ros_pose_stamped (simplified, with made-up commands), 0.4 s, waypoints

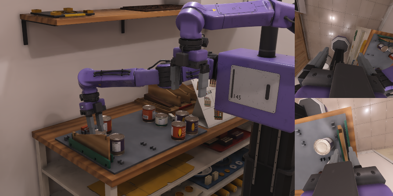R 509 -466 1017, 0 21 -98, 100 0 0, 31. L 489 -16 1288, 0 0 -100, 0 -100 0, 94. Base. Camera 1297 630 1599, -67 -68 -31, -72 70 1
right_pose: {position: {x: 0.5085, y: -0.4662, z: 1.0166}, orientation: {x: -0.703, y: -0.704, z: -0.073, w: 0.076}}
right_gripper: {position: 0.0310}
left_pose: {position: {x: 0.4888, y: -0.0164, z: 1.2885}, orientation: {x: 1.000, y: 0.000, z: 0.000, w: 0.000}}
left_gripper: {position: 0.0940}
base: {forward: 0.0000, left: 0.0000, turn_left: 0.000}

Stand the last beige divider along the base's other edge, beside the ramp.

right_pose: {position: {x: 0.5096, y: -0.4673, z: 0.9450}, orientation: {x: -0.703, y: -0.703, z: -0.073, w: 0.075}}
left_pose: {position: {x: 0.4892, y: -0.0168, z: 1.2884}, orientation: {x: 1.000, y: 0.000, z: 0.000, w: 0.000}}
base: {forward: 0.0001, left: 0.0000, turn_left: 0.000}
